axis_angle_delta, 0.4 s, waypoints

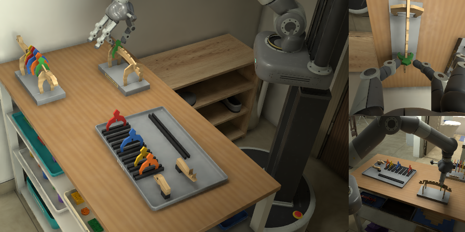R 734 -38 171, 6 5 -100, 75 66 8, 31, tips 0 -28 176, 30 115 164, 0 26 178, -30 116 164. Camera 418 1649 1127, 2 -79 -62, -99 -10 9

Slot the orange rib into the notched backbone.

position: -1.3 3.5 6.0; rotation: -0.17 0.95 0.27 0.1; gripper: 3.5; thumb: 0.0 -0.1 0.0; index: 0.0 0.9 -0.7; middle: 0.0 0.2 0.0; ring: 0.0 0.9 -0.8
